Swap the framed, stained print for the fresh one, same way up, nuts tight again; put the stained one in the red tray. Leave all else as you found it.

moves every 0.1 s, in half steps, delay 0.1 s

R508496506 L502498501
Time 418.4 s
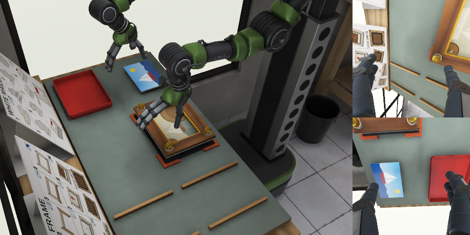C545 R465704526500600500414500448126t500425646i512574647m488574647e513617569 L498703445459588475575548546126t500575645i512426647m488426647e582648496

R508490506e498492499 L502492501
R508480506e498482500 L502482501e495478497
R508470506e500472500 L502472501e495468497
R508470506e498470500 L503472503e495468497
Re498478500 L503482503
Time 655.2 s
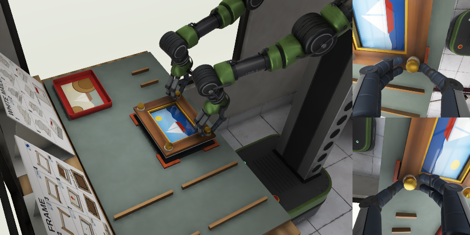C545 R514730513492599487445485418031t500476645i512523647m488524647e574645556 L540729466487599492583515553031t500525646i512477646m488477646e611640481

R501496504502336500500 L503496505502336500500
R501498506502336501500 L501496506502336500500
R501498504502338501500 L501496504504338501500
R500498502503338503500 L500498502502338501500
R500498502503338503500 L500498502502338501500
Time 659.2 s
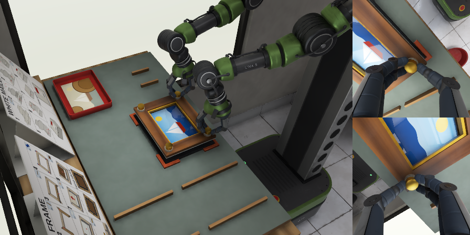C545 R515730513485599502401485507015t500483645i512515646m488515646e574647559 L541729466487599508588515454015t500518644i512486646m488485646e613642484

R498496499498666499500 L499494496496664501500
R498496499496666499500 L497496497496664501500
R496496499496666501500 L498496499496664501500
R496496501496666501500 L498494499496664501500
R496496501497666503500 L498496499497664503500
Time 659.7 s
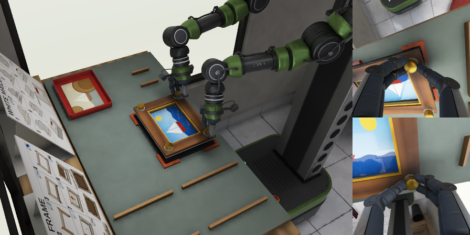C545 R514730513495599515464484592015t500483645i512514646m488516646e581654566 L540729465501599516497516401016t500518644i512485646m488485646e623651488

R496496501497656503500 L498496500497656503500
R498496500495616503500 L500496500497614503500t500490497i500512496
Rt500515494i500496498m500490497 L501496498
R504496499 Li500515494m500506497
Rt500513494i500499499m500488496
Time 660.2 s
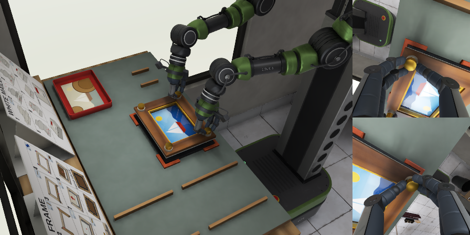C545 R513729513507599512542486590014t500484645i512510645m488518647e588658570 L539729466511599509426514434014t500516644i512481647m488488645e631656488

R504496499500504502500
hold
Li500517493m500504498
R504498499500500500500 L504498499500500500500
hold
hold
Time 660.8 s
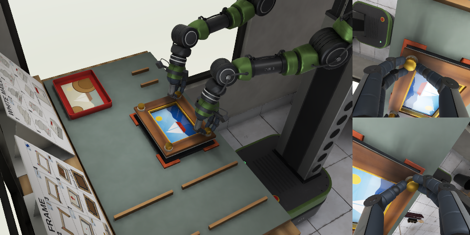C545 R513730513507599512545486588014t500484644i512511645m488518647e589659570 L539729466510599508424513436014t500516644i512481647m488488645e631656488

hold
R506496499t500511496m500488496 L507496496t500493498i500515495
R506494499t500505499i500499500m500495499 L509496496502500500500t500497499i500506498m500502499
R506492499t500499500i500501500m500501500 L509494496t500501500i500499500m500499500
R506488499t500498500i500502500m500502500 L507490496t500502500i500498500m500498500
R506472499t500497500i500503500m500503500 L507474496t500503500i500497500m500497500
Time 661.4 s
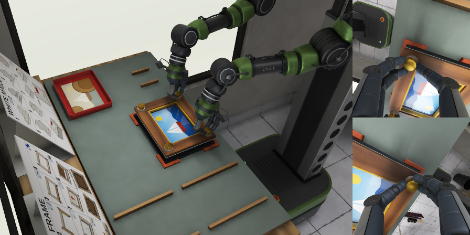C545 R513729513507599512544486588016t500482645i512512645m488520647e589658570 L539729466510599508424513436017t500517644i512480647m488486646e631657488

R504452501500500502500t500497500i500504500m500504500 L509454496t500504500i500497500m500496500
R505422511t500489500i500514501m500510500 L519424493t500511500i500491499m500487500
R503398530t500486500i500518501m500511499 L532400488t500514501i500489500m500484501
R505388563 L557388474m500486501
R510392590 L580392464t500507501
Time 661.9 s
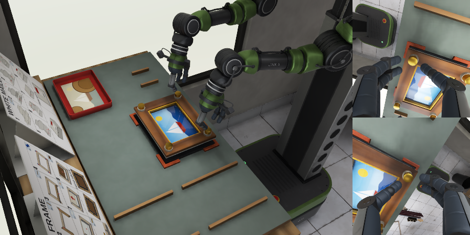C545 R514717515506599512545486588041t500470645i512527646m488529647e590660571 L542716463510599508424513436040t500529645i512471647m488473646e634658488

R511412594i500504500 L583412461
R511434580 L572434468i500499499
R508460551 L550462478t500501500m500499500
hold
hold
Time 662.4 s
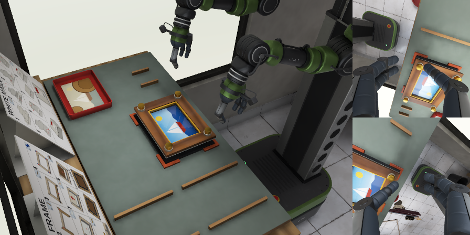C545 R515702530506599512545487588049t500466645i512533646m488533646e595663578 L556702457510599509424513436049t500534646i512467646m488468647e644662488

hold
hold
R502498501
hold
hold
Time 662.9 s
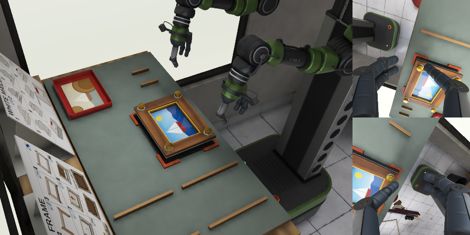C545 R515702531506599513545486588049t500466645i512533646m488533646e595663579 L556702457511599509424514436050t500534646i512467646m488467647e645662487

hold
L500500502
hold
hold
hold
hold
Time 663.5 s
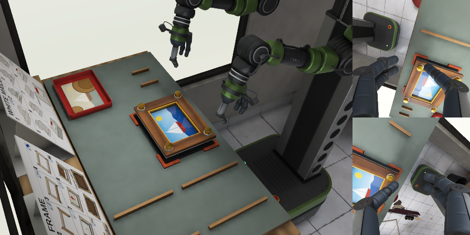C545 R515702531506599513545486588049t500466645i512533646m488533646e595663578 L556702457511599509424514436050t500534646i512467646m488467647e645662487

hold
hold
hold
hold
hold
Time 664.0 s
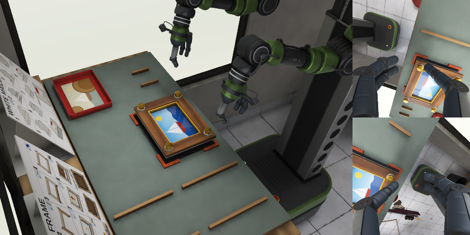C545 R515702531506599513545486588049t500466645i512533646m488533646e595663578 L556702457511599509424514436050t500534646i512467646m488467647e645662487

done
